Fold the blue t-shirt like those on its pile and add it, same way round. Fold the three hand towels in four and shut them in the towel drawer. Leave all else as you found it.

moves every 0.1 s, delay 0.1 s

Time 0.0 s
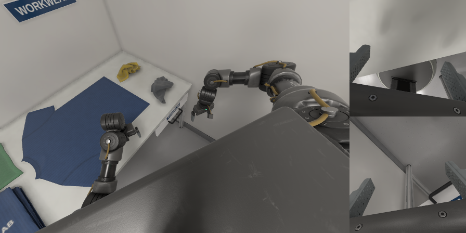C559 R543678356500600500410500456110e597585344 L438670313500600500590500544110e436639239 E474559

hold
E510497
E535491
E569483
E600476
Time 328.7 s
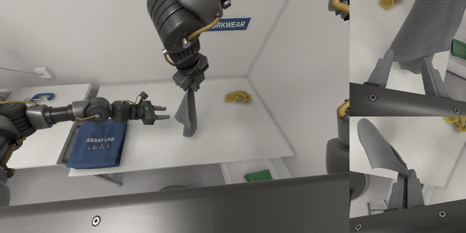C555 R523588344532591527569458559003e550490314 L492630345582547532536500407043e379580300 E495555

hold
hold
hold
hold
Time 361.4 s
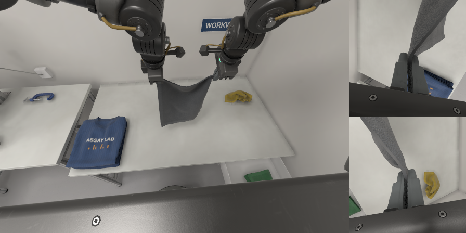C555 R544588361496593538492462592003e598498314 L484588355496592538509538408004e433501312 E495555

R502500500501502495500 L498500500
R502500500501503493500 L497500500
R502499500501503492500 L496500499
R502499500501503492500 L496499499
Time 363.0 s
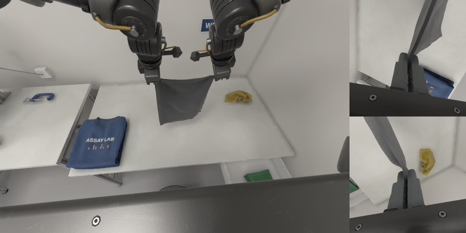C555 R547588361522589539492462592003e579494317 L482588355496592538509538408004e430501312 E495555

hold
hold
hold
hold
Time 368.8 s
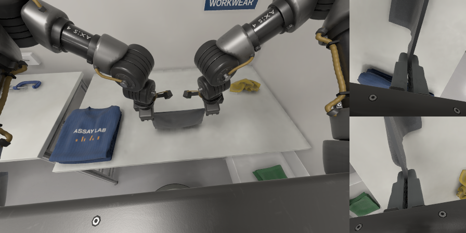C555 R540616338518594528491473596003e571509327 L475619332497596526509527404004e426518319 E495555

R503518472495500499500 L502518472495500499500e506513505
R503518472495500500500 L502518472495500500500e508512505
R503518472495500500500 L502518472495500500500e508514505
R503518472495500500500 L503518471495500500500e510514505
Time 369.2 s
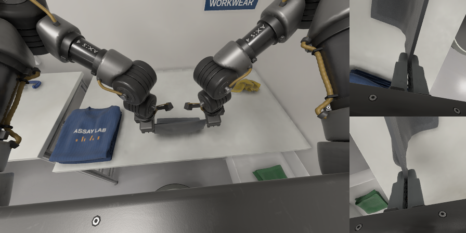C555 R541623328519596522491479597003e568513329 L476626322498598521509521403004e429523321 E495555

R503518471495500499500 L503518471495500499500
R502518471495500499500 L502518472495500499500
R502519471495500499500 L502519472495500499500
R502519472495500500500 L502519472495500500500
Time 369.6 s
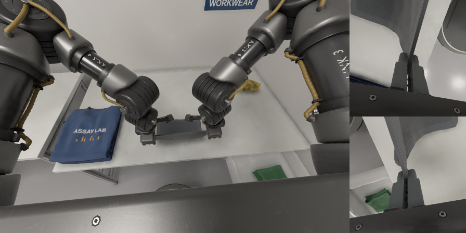C555 R542630317519597517490485598003e563520332 L476633311499599514509514401004e432529323 E495555

R503519472495500500500e487520505 L503519471495500500500
R504518472495500500500e485520503 L503518472495500500500
R503518473495500500500 L503517473496500500500
R501511482 L501512482
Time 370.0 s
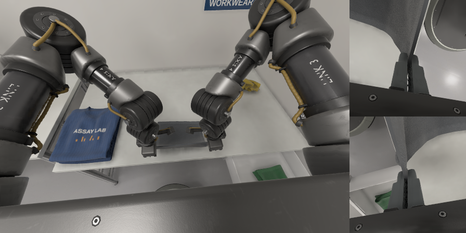C555 R543638306520598510490492599003e557529334 L478640299499600508509508401004e438538325 E495555

R500505491 L500505491499500500500
hold
hold
hold
hold
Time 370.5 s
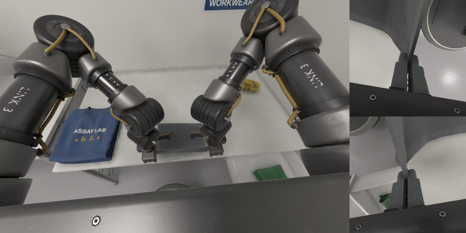C555 R543639303520598509491493599003e556531334 L478642297499600507509507401004e439540325 E495555

R500498505497501499500 L499497509497501499500
R499496510495501499500 L499494517495502499500
R498495514493502499500 L498493523493502499500
R497496514492502500500 L498494522493502500500
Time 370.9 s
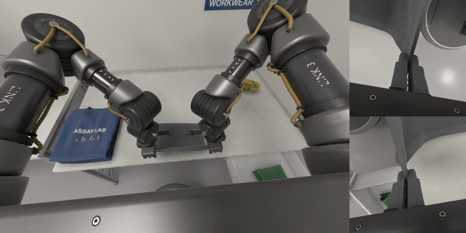C555 R543638306521598504492498600003e561530334 L477640302500600502507502400004e432538325 E495555

R498497515492502500500e526501500 L499495521493501500500
R499498515493502500500e526508501 L499497521493501499500
R499500515494501500500e520510501 L499499521493501499500
R499502516494501500500 L498502521494501499500
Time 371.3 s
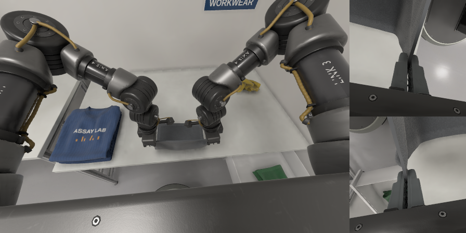C555 R542638311521598495494506600003e568530335 L477639309500600493506493400004e427537324 E495555

R498504517494501499500 L499504520495501500500e498501500
R499506518495501499500 L499506520495501500500e502502500
R499508518495501500500 L499507520495501500500
R500509519495501500500 L499509520495501500500
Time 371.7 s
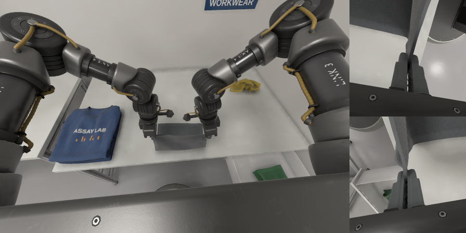C555 R542639318522597488495514599003e573532335 L477640317500599486504486401004e425538324 E495555

R499510519495501500500 L499510520495501500500
R499511520495501500500 L500512520495501500500
R499512519495501500500e501517503 L500512520495501499500
R499512519495501500500e502520503 L500512519495501499500
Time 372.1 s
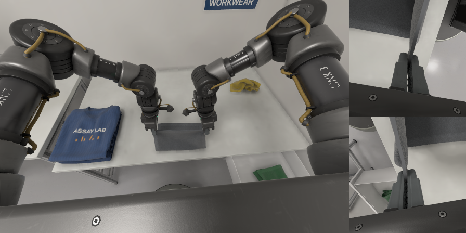C555 R542643325521596481497520598003e573536335 L476644324500598479503479402004e426541325 E495555

R500514519495501500500e497521502 L499513519496501500500
R500516520495501500500 L500514520496501500500
R499517521495501500500 L500516521496501500500
R498518521496501500500 L500518521496501500500
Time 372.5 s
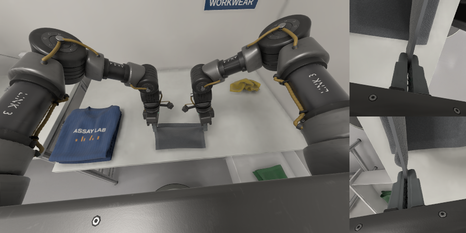C555 R541649333521594473498528596003e572544337 L476650333500596472502472404004e432547326 E495555

R499521521496501500500 L500520520497501500500
R500521520496500500500 L500520519497501500500
R500521519496500500500 L500519518497500500500
R499519517496500500500e481524499 L500519516496500500500e523526498
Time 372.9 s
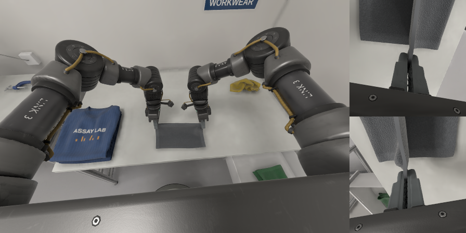C555 R541657341521592468499533594003e565551337 L476657340500595468501468405004e440554325 E495555

R499518516496501500500e483525499 L500517515e522527497
R499517514497500500500e483525498 L499516513498500500500e522527496
R500516512497500499500 L500515511
R500515511 L500515510498500500500
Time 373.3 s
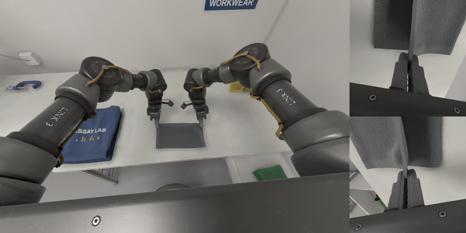C555 R541664346521591463499538593003e558561336 L476664345500593464501464407004e448564324 E495555

R500514510498500500500 L499515509
R500513509498500500500 L500512509499500500500
R500509506498500500500 L500508506
L501503503
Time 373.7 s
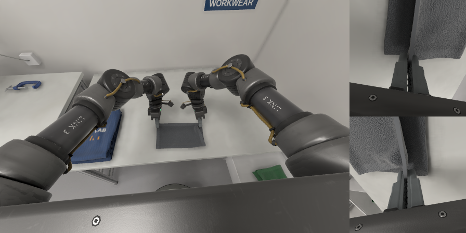C555 R541669350521589461499540591003e551567334 L476669348500593463501463407004e456571321 E495555

hold
R500500499
hold
R501500500500500500510 L500500500500500501505
R501500501503501501506 L499501500503500501500
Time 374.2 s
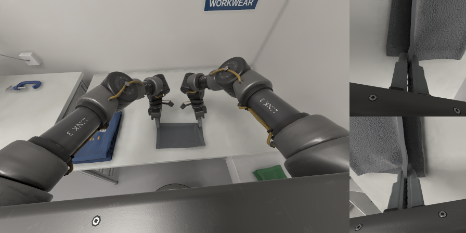C555 R541669350521590461499540591003e551568334 L476669349500593463501463407004e457571321 E495555

R500500502507501502512 L500500501506501500511
R500499503510501503500 L500499503509501500500
R499499504510501503515 L501499505509500500508
R500499504510501503500 L500500505509500500500
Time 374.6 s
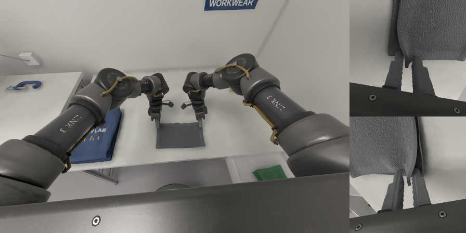C555 R541669351519593469499532595021e560564336 L476669349499595470500470405021e450568323 E495555

R500500505510501503507e525496501 L500500506510500500507e477496504
R500500505510501503500 L501500506510500500500
R500500506510501503500 L501500506509500500500
R500500508509501503500 L501499508508500500500
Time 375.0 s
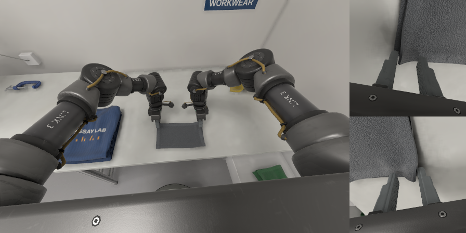C555 R541669353515597481500520598029e569562336 L476669351499598482500482402030e442566324 E495555

R501501510508500503500 L500500510507500500500
R501501513507500503500 L500501513507500500500
R501501515507500503503 L500502515507500499503
R500501516507501504500 L500502516507500500500
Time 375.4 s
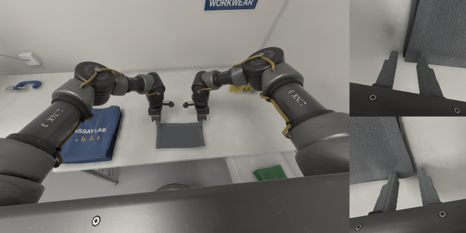C555 R541669357511599491499509600029e573561336 L476669356499600492500492400030e441566324 E495555

R501502516508500504504 L499502516507500500504
R501502514508500504500 L500501514507500500500
R501500511507501503500 L499500511506500500500
R501494508506503503500 L499495508505500500500
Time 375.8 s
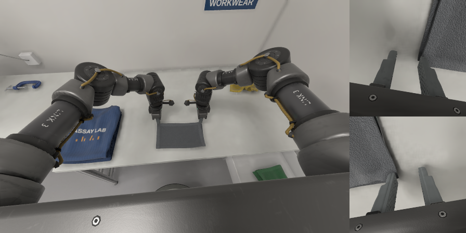C555 R542670362507600499499501600033e576561336 L476670361499600500500500400034e440566324 E495555

R501486507504505503504 L499488506504500500504
R502477505503506503500 L498479504503500500500
R502471503503507502500 L498473503503500500500
R502472502503507502500 L497471502503500500500
